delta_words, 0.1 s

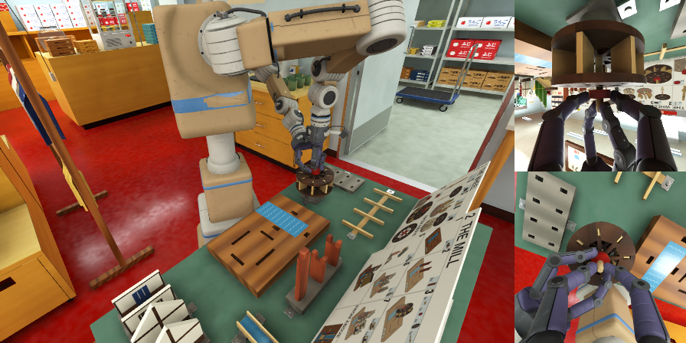R 179 457 727, 0 100 0, -40 0 -92, 5, tips 0 -11 145, 0 11 146. L 178 477 732, 23 42 -88, 97 0 26, 27, tips 0 21 146, 0 -22 146. Base. Camera 597, -2 55 84, 100 4 0

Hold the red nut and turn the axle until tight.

R right 0 ccw 30 close 5t500516492i500477488 L right 0 close 15t500493498i500513496 B500500500
